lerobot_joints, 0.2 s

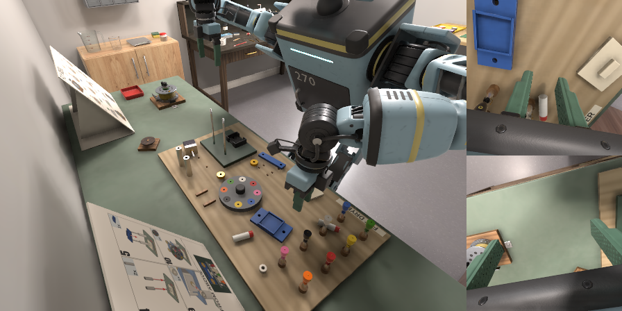R joints 151 70 -95 128 -66 103 -119, 362 -310 231, 0 0 -100, 1 100 0, 110. L joints 137 57 -115 114 95 -78 157, 467 289 66, 0 0 -100, -98 -21 0, 30. Torso joints 384. Base. Camera 800 510 522, -42 -65 -64, -83 56 -3
{"right_j1.pos": 150.7, "right_j2.pos": 69.8, "right_j3.pos": -94.9, "right_j4.pos": 127.9, "right_j5.pos": -65.8, "right_j6.pos": 102.9, "right_j7.pos": -119.1, "right_grip.pos": 100, "left_j1.pos": 137.1, "left_j2.pos": 56.7, "left_j3.pos": -115.0, "left_j4.pos": 113.8, "left_j5.pos": 95.3, "left_j6.pos": -77.5, "left_j7.pos": 156.6, "left_grip.pos": 27, "t1.pos": 384.5, "forward.pos": 0.0, "left.pos": 0.0, "turn_left.pos": 0.0}

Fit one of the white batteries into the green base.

{"right_j1.pos": 150.6, "right_j2.pos": 69.8, "right_j3.pos": -94.9, "right_j4.pos": 127.8, "right_j5.pos": -65.8, "right_j6.pos": 102.9, "right_j7.pos": -119.2, "right_grip.pos": 100, "left_j1.pos": 136.5, "left_j2.pos": 55.7, "left_j3.pos": -114.4, "left_j4.pos": 112.0, "left_j5.pos": 95.7, "left_j6.pos": -77.7, "left_j7.pos": 150.3, "left_grip.pos": 27, "t1.pos": 384.4, "forward.pos": -0.1, "left.pos": -0.1, "turn_left.pos": 0.0}
